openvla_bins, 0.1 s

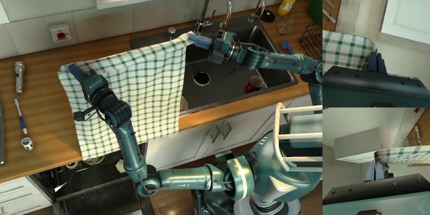R 99 -224 1020, -95 -31 1, -14 46 88, 2. L -266 -114 949, -70 -63 34, 6 -52 -85, 2. Camera 2241, 9 -48 -87

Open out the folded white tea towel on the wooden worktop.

127 126 130 128 130 129 0 127 126 130 128 128 128 0
